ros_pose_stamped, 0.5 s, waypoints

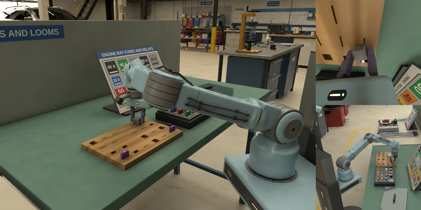R 508 -280 41, 9 14 -99, 83 -55 0, 34. Base. Camera 576 676 429, -16 -93 -33, -99 17 0
pose: {position: {x: 0.5079, y: -0.2796, z: 0.0414}, orientation: {x: -0.878, y: -0.472, z: -0.072, w: 0.039}}
gripper: {position: 0.0340}
base: {forward: 0.0000, left: 0.0000, turn_left: 0.000}

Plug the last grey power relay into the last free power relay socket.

pose: {position: {x: 0.5090, y: -0.2754, z: 0.0421}, orientation: {x: -0.866, y: -0.465, z: 0.163, w: -0.086}}
base: {forward: -0.0001, left: -0.0002, turn_left: 0.000}
